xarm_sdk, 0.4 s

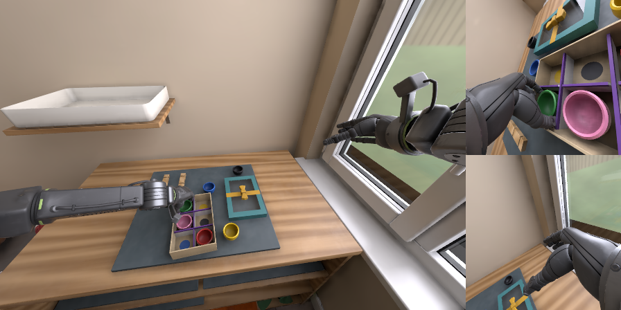R 427 -290 385, 64 49 -59, 61 -79 0, 81, tips 13 -10 103, 18 89 104, 3 90 105, -11 90 102, -24 88 86. L 534 123 48, 15 17 -97, -76 65 0, 32, tips 13 -9 105, 13 -70 105, 5 -38 53, -8 -35 47, -18 -35 43. Base. Camera 140 -12 554, 81 -11 -58, -13 -99 0
right.set_servo_cartesian([427.2, -289.7, 384.8, 179.9, -54.1, 37.8])
right.set_gripper_position(850)
right.move_thumb(12.5, -10.4, 103.3)
right.move_index(17.8, 89.0, 104.3)
right.move_middle(3.3, 89.6, 105.3)
right.move_ring(-10.6, 89.9, 102.2)
right.move_little(-23.7, 87.8, 85.8)
left.set_servo_cartesian([534.0, 122.8, 47.6, 180.0, 13.3, -130.5])
left.set_gripper_position(339)
left.move_thumb(12.9, -9.2, 104.6)
left.move_index(12.7, -69.9, 105.5)
left.move_middle(5.2, -37.9, 53.0)
left.move_ring(-8.5, -35.1, 47.2)
left.move_little(-18.3, -35.1, 42.7)
base.move(0.0, 0.0, 0.0)

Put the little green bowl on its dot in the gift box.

right.set_servo_cartesian([427.2, -290.0, 384.8, 179.7, -54.1, 37.9])
left.set_servo_cartesian([533.9, 123.3, 46.6, 180.0, 13.3, -130.5])
left.set_gripper_position(384)
left.move_thumb(12.6, -6.3, 104.7)
left.move_index(12.7, -71.9, 105.5)
left.move_middle(5.2, -38.0, 53.0)
left.move_ring(-8.8, -34.4, 48.0)
left.move_little(-18.0, -35.1, 42.6)
